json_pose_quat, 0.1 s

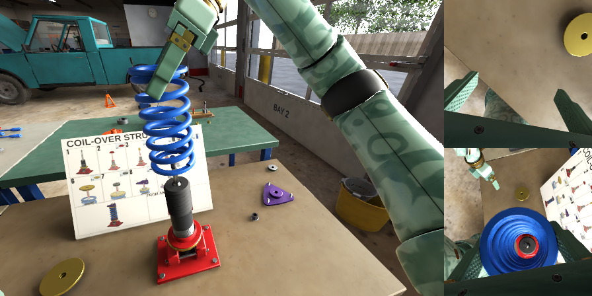R 533 -124 459, 16 56 -81, 96 -26 1, 86. L 502 239 137, 0 0 -100, 35 -94 0, 110. Base. Head -33 30. Camera 220 -49 514, 73 -47 -50, -54 -84 0
{"right": {"position": [0.533, -0.124, 0.459], "rotation": [0.183, -0.757, -0.578, -0.244], "gripper": 0.086}, "left": {"position": [0.502, 0.239, 0.137], "rotation": [0.002, 0.984, 0.178, 0.001], "gripper": 0.110}, "base": [0.000, 0.000, 0.000], "head": [-0.568, 0.518]}

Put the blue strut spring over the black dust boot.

{"right": {"position": [0.532, -0.125, 0.439], "rotation": [0.184, -0.756, -0.579, -0.243], "gripper": 0.076}, "left": {"position": [0.501, 0.239, 0.138]}}
